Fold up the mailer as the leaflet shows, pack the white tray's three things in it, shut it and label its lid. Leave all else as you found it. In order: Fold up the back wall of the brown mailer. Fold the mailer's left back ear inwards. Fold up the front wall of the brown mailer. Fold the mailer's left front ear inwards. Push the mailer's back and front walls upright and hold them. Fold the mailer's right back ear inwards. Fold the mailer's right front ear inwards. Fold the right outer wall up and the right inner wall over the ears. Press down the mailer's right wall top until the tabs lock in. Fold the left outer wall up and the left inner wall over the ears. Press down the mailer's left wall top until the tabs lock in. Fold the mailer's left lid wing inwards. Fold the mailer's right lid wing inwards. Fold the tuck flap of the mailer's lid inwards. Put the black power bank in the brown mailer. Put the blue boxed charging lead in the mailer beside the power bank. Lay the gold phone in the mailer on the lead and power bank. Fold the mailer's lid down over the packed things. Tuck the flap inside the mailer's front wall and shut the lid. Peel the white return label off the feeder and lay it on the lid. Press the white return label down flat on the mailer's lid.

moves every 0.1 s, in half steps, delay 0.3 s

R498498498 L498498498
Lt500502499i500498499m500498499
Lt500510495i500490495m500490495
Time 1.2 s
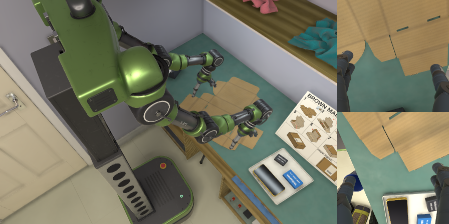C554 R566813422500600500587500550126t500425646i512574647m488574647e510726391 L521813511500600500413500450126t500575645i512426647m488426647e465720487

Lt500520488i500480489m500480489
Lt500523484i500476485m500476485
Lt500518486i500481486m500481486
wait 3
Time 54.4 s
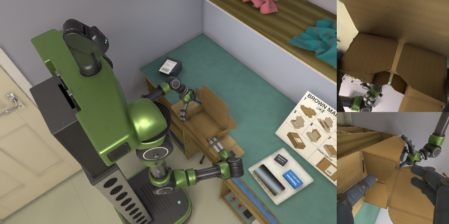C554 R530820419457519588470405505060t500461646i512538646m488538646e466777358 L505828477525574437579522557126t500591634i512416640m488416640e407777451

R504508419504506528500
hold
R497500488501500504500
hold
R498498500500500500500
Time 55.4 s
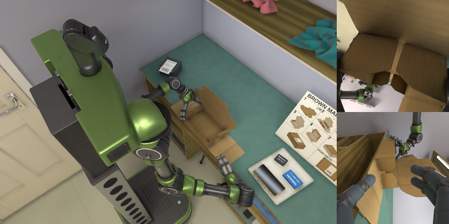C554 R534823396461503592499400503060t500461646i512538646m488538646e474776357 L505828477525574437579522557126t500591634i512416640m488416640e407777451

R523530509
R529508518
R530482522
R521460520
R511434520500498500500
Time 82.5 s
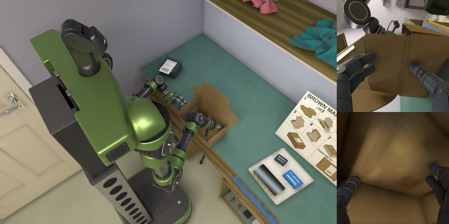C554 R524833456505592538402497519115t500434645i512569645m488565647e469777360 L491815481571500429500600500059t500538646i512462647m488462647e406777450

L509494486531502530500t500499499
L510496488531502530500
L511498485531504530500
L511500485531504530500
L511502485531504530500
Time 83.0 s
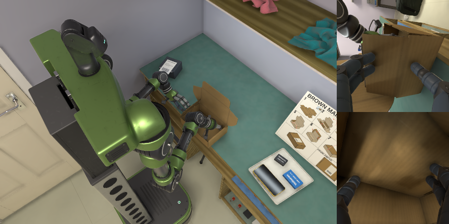C554 R524833456505592538402498519116t500434646i512568645m488565647e469777360 L492815479565533432477594524060t500539645i512462647m488462647e403777447

L511504485531504530500
L511508487533504529500
L513514487533504529500i500501500
L512524489530504524500
L508532490523506519500
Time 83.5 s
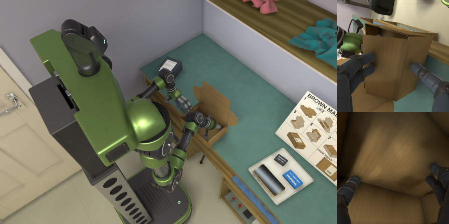C554 R524833456505592538402498519116t500434646i512568645m488565647e469777360 L494816476553562442458578546060t500539645i512461647m488462647e404777449

L505528495513504511500i500502500
L503516497i500503500m500501500
hold
Lm500502500
hold
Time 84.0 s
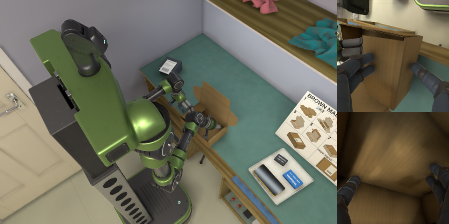C554 R524833456505592538402498519115t500434646i512569645m488565647e469777360 L495821474541578453449562560061t500539645i512461647m488461647e407777450

L502502500502500502500t500497500i500501500m500501500
L502504498514496507500t500495500m500500501
L503508493528490514500t500495500i500500499m500499500
L504510491537484518500t500495500i500500499m500500499
L504512491541484519500t500495500i500500501m500500499
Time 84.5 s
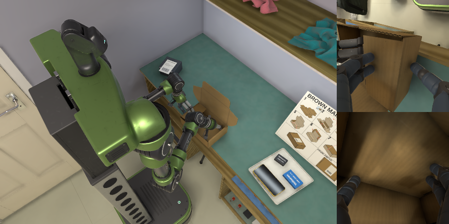C554 R524833456505592538402498519115t500434646i512569645m488565647e469777360 L495821474540579454449561560060t500538645i512461647m488461647e407777450

L505516493545486517500t500495500i500500501
L505522495546492512500t500495500
L503524497543496507500t500495500m500500501
L502524502537498502500t500495499i500505500m500505500
L501522504528498498500t500497499
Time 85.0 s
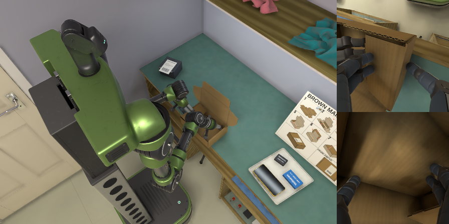C554 R524833456505592538402498519115t500434646i512568645m488565647e469777360 L496824474533593482436536568053t500530645i512460647m488461646e406777449

L499520504521500495500t500496499i500507500m500506500
L497518505513500495500i500507500m500504500
L495516507t500496500m500504500
L495512507502502500500t500496500m500503500
L495508507t500496500i500505500m500503500
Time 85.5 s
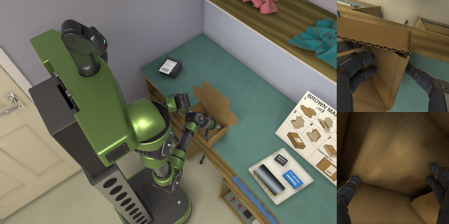C554 R524833456505592538402498519115t500434646i512568645m488565647e469777360 L496828474533594505435518574043t500525645i512463647m488466646e403777448

L495502507500502502500t500497499i500505499m500504499
L495500507502502502500t500497499i500505499
L495500507i500505499m500504499
L497500505500502500500t500498500i500506500m500504500
Lt500497500i500506500m500505500
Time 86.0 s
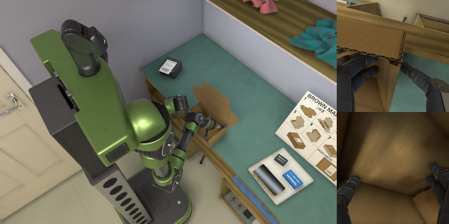C554 R524833456505592538402498519115t500434646i512569645m488565647e469777360 L495830476533594506436517575035t500519644i512467647m488469646e402777448

Lt500496499i500507499m500506499
R500500500500500500500 L500500500t500495499i500508499m500507499
Lt500495499i500509499m500507499
Lt500495499i500509499m500508499
Lt500493498i500508498m500508499
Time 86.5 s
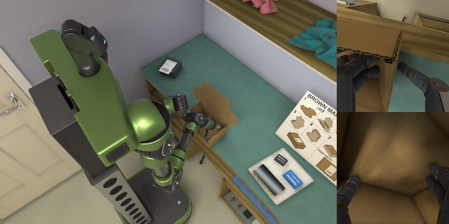C554 R524833456505592538402498519115t500434646i512569645m488565647e469777360 L494830476533594506437517575027t500515643i512470647m488472646e402777448

Lt500492497i500508498m500508498
Rt500501500 Lt500491497i500508498m500508498
R497510497500502500500t500505501i500494502m500497501 Lt500490496i500508498m500508498
R496522493498504500500i500493502m500496501 L496498499t500489496i500509498m500509498
R496528491 L493498497t500488495i500510497m500510497
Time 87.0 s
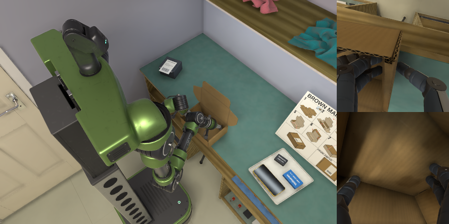C554 R524833456505592538402497518115t500434646i512568646m488565647e469777360 L494830476533594506437517575020t500513643i512475646m488477646e402777448

Ri500494502m500499500 Lt500487495i500510497m500510497
R494528491497504503500t500502501i500494502m500501500 Lt500487494i500511497m500511497
Rt500501500m500502499 L498496498
Ri500495501 Lt500485493i500513496m500513496
Rt500501500m500502499 L498494498
Ri500496501 L498492498t500484493i500514496m500515496
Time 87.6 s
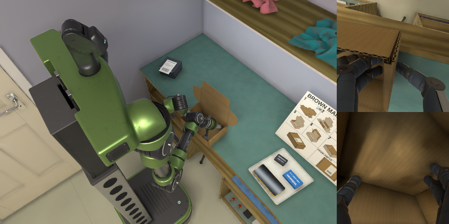C554 R524833456505592538402498519113t500435646i512569646m488562648e469777360 L494830476533594507437517575018t500511643i512476646m488477646e401777448

R496528491t500500501 Lt500483492i500515495m500515495
Rm500501500 L498490498
Ri500496502 Lt500481490i500517495m500517494
L498492498
Lt500480489i500518494m500518493
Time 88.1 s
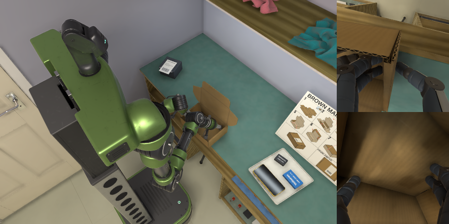C554 R524833456505592538402498519115t500434646i512569645m488564647e469777360 L494830476533594506437517575017t500511643i512476646m488477646e401777448

Rt500499500
Lt500478488i500519494m500519493
hold
Ri500497502 L500492498t500477487m500518494
L499490496t500476486i500516494m500518493
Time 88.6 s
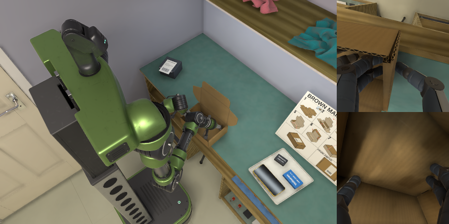C554 R524833456505592538402498519115t500434646i512569645m488565647e469777360 L494830477533594506437517575013t500510643i512480646m488480645e401777448

L501486496t500475485m500517493
R496528493498504502500 L503484497t500476485i500513495m500517493
Lt500476485i500514495m500518493
Lt500475484i500515494m500518492
Li500516493m500519491
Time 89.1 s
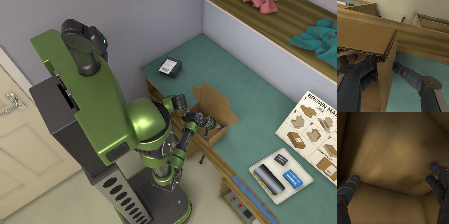C554 R524833456505592538402497519116t500434646i512570645m488565647e469777360 L493829477533594506436517575004t500506642i512486645m488485645e401777448

Lt500473483m500520491
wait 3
R499522494 L508494500500502498500t500473481i500517492m500521490
R503514497498508500500 L513500505500504498500
R513514505498512500500 L528500516500508498500
R525512511498514500500t500501500i500496502 L541498526500510498500
R533512517500516502500t500502500i500495501m500499500 L549496534500514500500
R533514521500516502500t500503501i500494502 L549496534500514500500
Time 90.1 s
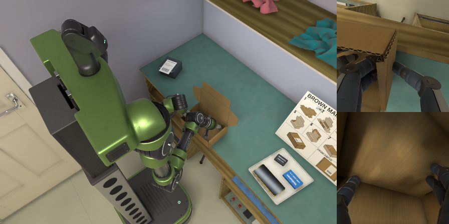C554 R525833456505592538402497520117t500433646i512569645m488565647e469777361 L494830477533594506438517576003t500505642i512486645m488485645e402777448

R524520515t500503501 L536498525
R510526508i500495502 L519500512
Rt500502500
R500528500i500495501m500501500
hold
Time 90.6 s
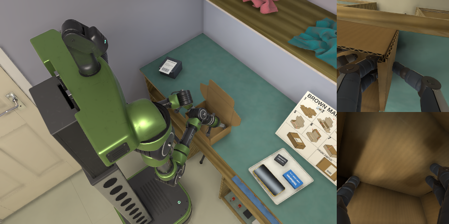C554 R531833460509593537405497530117t500433645i512569645m488564647e472776367 L502830484533594503444517581003t500505642i512486645m488485645e410776450

hold
Rt500501501i500495502
Lt500479487i500513495m500517492
Lt500493497i500504499m500506498
Lt500501500i500499500m500499500
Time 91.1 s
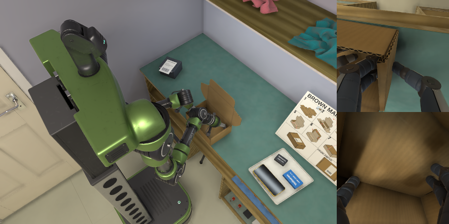C554 R531833460509593537405497530117t500433645i512570644m488565647e472776367 L502830484533594503444517581003t500505642i512486645m488485645e410777450

Lt500502500i500498500m500498500
Lt500503500i500497500m500497500
Lt500503500i500496500m500496500
Lt500519502i500487501m500488501
Lt500530502i500479501m500480501
L502502502500502500500
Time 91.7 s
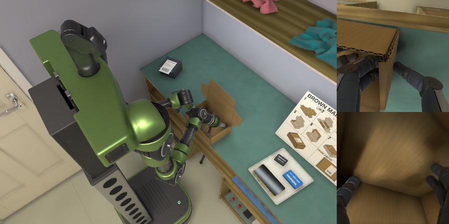C554 R531833460509593537405497530117t500433645i512570645m488565647e472776367 L502830484534594503444517581010t500509643i512483645m488481646e410777450

Lt500514500i500490500m500491500
hold
hold
L502500502
L502492502
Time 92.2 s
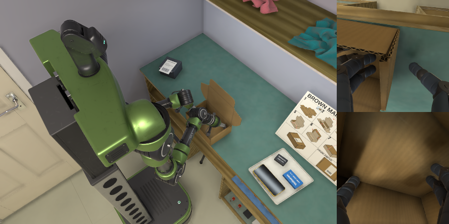C554 R531833460509593537405498530117t500433645i512570645m488565647e472776367 L503830484534594503445517582059t500538645i512462646m488463647e410777450

L502480502
L502458502
L502440502496498499500
L505430505475492497500
L508430506450486497500
L512430510433482494500
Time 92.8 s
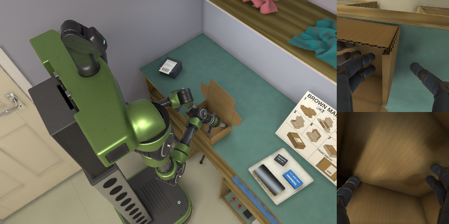C554 R531833460509593537405498530117t500433645i512570645m488565647e472776367 L503825484534594503445517582059t500539645i512462646m488462647e410777450

L518434506429484493500
L533446491440494489500
L547464473455504483500
L551484462469508482500
L545500465478508484500
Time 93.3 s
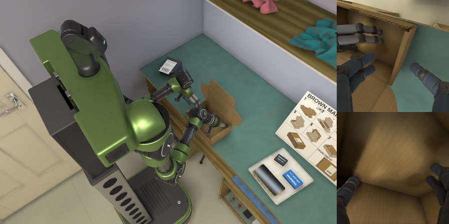C554 R531833460509593537405498530117t500433645i512570645m488565647e472776367 L505809484539587470439549562059t500539645i512462646m488462647e420775456

L530518477487506489500
L514534491
L503540497
L502540500
L502538502
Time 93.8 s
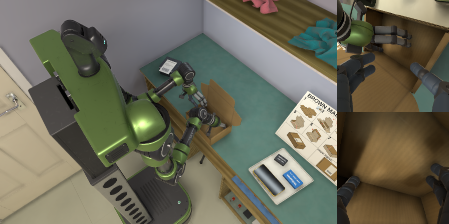C554 R531833460509593537405498530117t500433645i512570645m488565647e472776367 L514807477546575452448567554059t500539645i512462646m488462647e422775457

L502536502
L500538502t500503501
L502544500t500506502
R500526500 Lt500510502
L505538497t500515503
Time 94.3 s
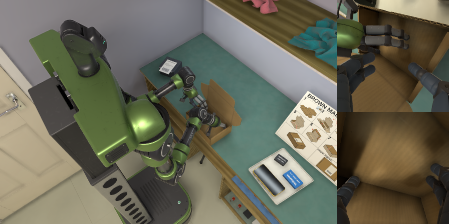C554 R531833460509592537405497530117t500433645i512569645m488565647e472776368 L514814477547575453449566554053t500533644i512462646m488462647e421775457

Lt500520503
Lt500523503
Lt500526503
Lt500529503
Lt500531503
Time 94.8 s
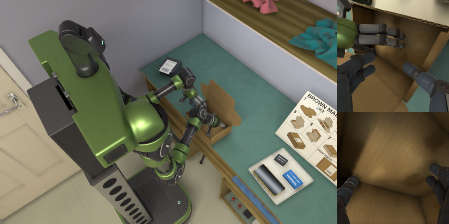C554 R531833460509592537405497530118t500432645i512568645m488565647e472776368 L513815477546577455447564556047t500526643i512462646m488462647e421775457

Lt500532502
Lt500534501
Lt500535500
Lt500536499
Lt500536498
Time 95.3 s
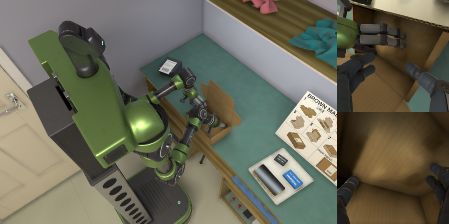C554 R531833460509592538405497530118t500432645i512569645m488565647e472776368 L514814477545577456447563556051t500530645i512462646m488462647e422775457

Lt500536497
Lt500536497
L502540500t500536497
R505504505500500500500 L505504505500500500500t500534497i500502500m500502500
hold
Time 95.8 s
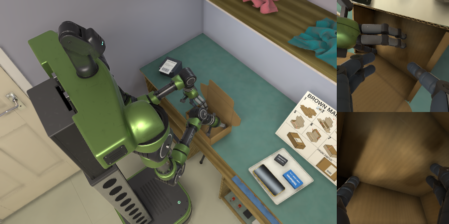C554 R531833460509592538405497530117t500432645i512569645m488565647e472776368 L514814477545578456446563556055t500534645i512462646m488462647e422775457

hold
R500506500 Lt500523497
Ri500497501 Lt500519497
R498508498498500502500 Lt500516498
Lt500513498
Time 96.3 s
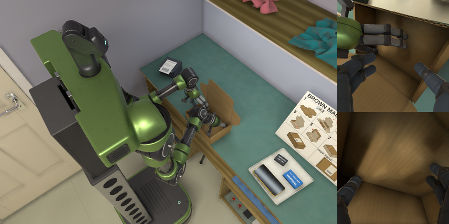C554 R532833461510592538405498530113t500437646i512568646m488565647e472776367 L516813476544579458445561557067t500548646i512464646m488464647e423775456

L493516506496500499500t500511498
Lt500509499
L493514506t500508499
Lt500507500
Lt500506500
